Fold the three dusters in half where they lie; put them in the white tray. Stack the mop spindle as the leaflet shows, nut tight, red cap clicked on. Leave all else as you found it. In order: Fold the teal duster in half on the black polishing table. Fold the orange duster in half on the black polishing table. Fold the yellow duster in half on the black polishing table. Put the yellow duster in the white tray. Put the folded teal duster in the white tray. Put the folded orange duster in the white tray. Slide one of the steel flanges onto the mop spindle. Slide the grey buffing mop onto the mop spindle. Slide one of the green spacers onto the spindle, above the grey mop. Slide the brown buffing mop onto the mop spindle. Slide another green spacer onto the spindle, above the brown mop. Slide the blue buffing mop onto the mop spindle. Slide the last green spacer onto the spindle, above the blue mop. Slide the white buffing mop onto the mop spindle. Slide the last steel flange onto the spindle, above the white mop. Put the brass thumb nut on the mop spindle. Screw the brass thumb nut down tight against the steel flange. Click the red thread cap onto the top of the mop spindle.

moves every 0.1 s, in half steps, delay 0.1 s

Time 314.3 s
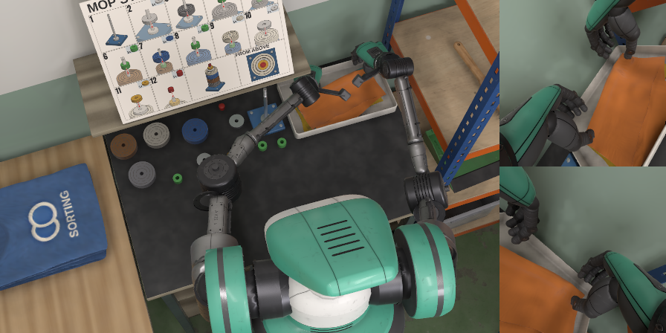C566 R566908504496599513460486591034t515522624i521571626m504572626r487572621l472574609e593880395 L529909487498600507483506402034t515478624i521429625m504428625r488428621l473426609e469854396

L501502496508500502500t500496500i500504500m500504500r500505500l500505500
L503506495513500506500e486500498
L505512491515500506500t500496500i500504500m500504500l500504500
L506516491515500504500i500501500m500501500
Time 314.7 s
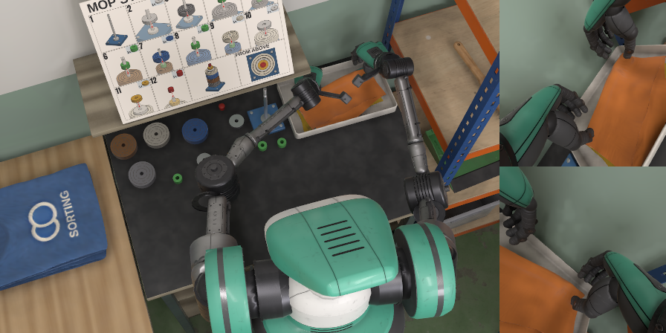C566 R566908504496599513460486591034t515522624i521571626m504572626r487572621l472574609e593880395 L529910487496599513482512402027t515474624i521432625m504432625r488432621l472430609e467855396

L507524489515500504500t500492498i500504499m500502499
L508530492511500505500t500499500i500501500m500500501
L506532493507500504500t500494499i500504499m500502500
L506534493504500501500t500503501i500499500m500500501
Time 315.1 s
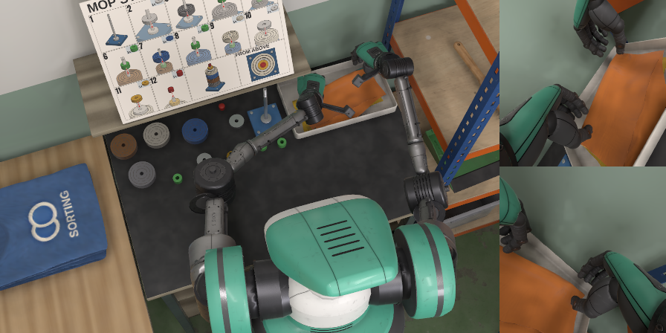C566 R566908504496599513460486591034t515522624i521571626m504572626r487572621l472574609e593880395 L530915486493597522482520404021t515470623i521435625m504433625r488433621l472431609e466858395

L503534495i500498501
L503532497t500504501
L501520498
hold
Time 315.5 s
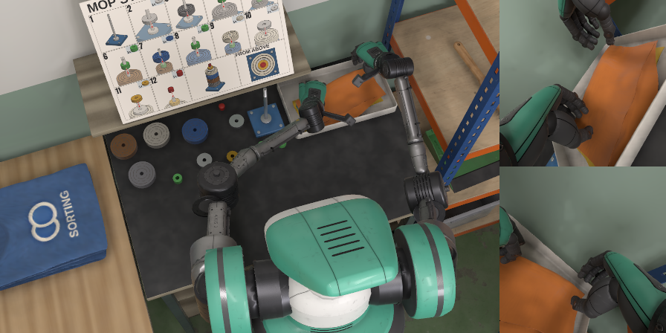C566 R566908504496599513460486591034t515522624i521571626m504572626r487572621l472574609e593880395 L531922485493597523482522404023t515472624i521433626m504433626r488433621l472431609e468862394

hold
hold
Lt500502501
L500502500
Lm500500499
hold
Lt500503500
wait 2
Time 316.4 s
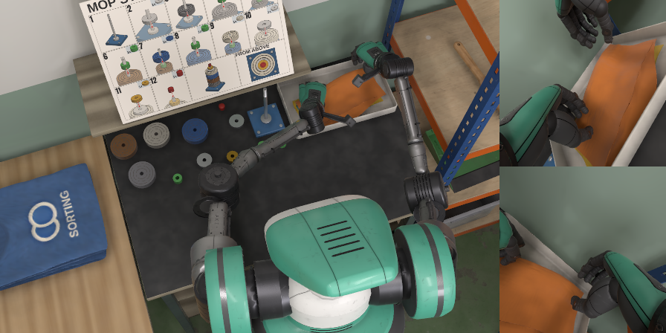C566 R566908504496599513460486591034t515522624i521571626m504572626r487572621l472574609e593880395 L531922485493597523481522404024t515472624i521433626m504434625r488433621l472431609e468862394

Lt500503500
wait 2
Lt500503501
L498502501
L495502505
L492504508t500504501
L489502511
L488502513
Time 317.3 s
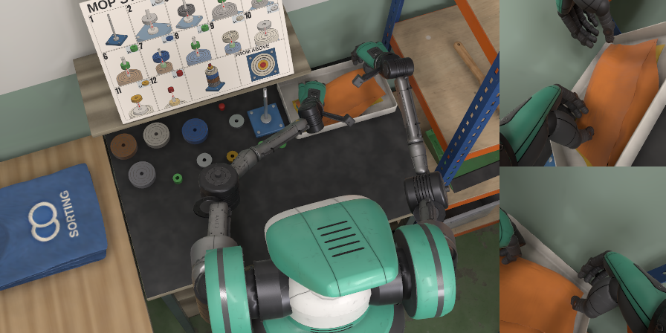C566 R566908504496599514460486591034t515522624i521571626m504572626r487572621l472574609e593880395 L530922486493597523481522404025t516474625i521434626m504434625r488433621l472431609e468862394

L486504515t498501500
L486502513t497500500
L486502515
L486502515t497499500
